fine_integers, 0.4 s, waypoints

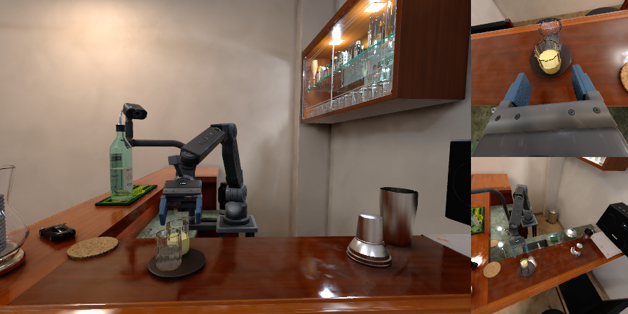R 552 -165 70, 87 8 -49, 9 -100 0, 72. Camera 1086 -63 245, -100 5 -6, 5 100 1
55206,-16483,6953,-26712,-1237,-15659,7200

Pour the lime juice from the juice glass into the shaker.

55541,-16494,6682,-26744,-1197,-15646,7200
